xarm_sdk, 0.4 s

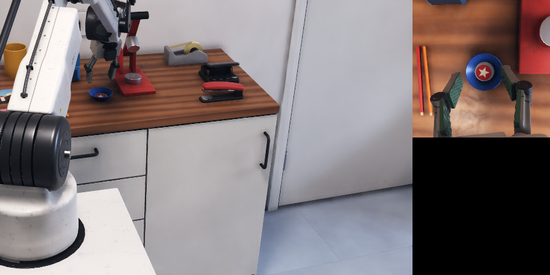R 898 -314 77, 34 6 -94, 18 -98 0, 61. Camera -1024 98 942, 82 -33 -48, -34 -94 7
arm.set_servo_cartesian([898.3, -314.4, 77.4, -179.8, -20.5, 10.0])
arm.set_gripper_position(408)

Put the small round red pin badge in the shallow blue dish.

arm.set_servo_cartesian([872.1, -305.1, 136.2, -179.9, -20.5, 10.0])
arm.set_gripper_position(539)
